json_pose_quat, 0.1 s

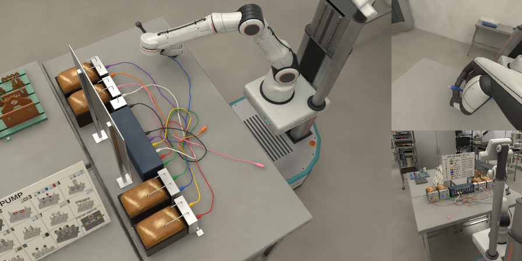R 471 -408 53, 5 -42 -91, -100 -5 -3, 0, tips 25 52 154, 26 79 156, 9 62 91, -14 58 81, -31 58 74. Base. Camera 1070 799 1583, -29 -42 -86, -86 51 4
{"arm": {"position": [0.471, -0.408, 0.053], "rotation": [0.135, 0.707, -0.674, 0.167], "gripper": 0.000, "thumb": [0.025, 0.052, 0.154], "index": [0.026, 0.079, 0.156], "middle": [0.009, 0.062, 0.091], "ring": [-0.014, 0.058, 0.081], "little": [-0.031, 0.058, 0.074]}, "base": [0.000, 0.000, 0.000]}

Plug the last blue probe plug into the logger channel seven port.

{"arm": {"position": [0.492, -0.366, 0.060], "rotation": [0.103, 0.750, -0.627, 0.184], "thumb": [0.026, 0.063, 0.149], "index": [0.027, 0.070, 0.151], "middle": [0.009, 0.064, 0.089], "ring": [-0.014, 0.060, 0.079], "little": [-0.030, 0.058, 0.073]}}
